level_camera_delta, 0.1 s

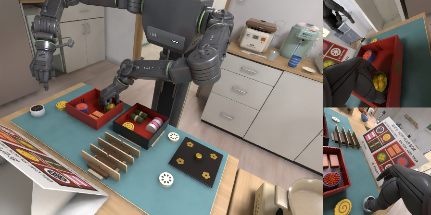R -355 410 618, 0 100 0, 10 0 -100, 37, tips 13 5 105, 13 73 105, 5 36 63, -8 34 56, -18 33 50. L -145 515 666, 8 100 2, 95 -8 29, 35, tips 12 -7 105, 12 -72 106, 5 -37 59, -8 -35 52, -18 -34 47. Base. Camera 1281, 10 59 80, 99 -17 0

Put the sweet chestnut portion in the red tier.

R500500500500500500501t500501500i500500500r500500500l501500500 L500499500500500500502t500501500i500500500m500500502r500500501l500500501 B500500500
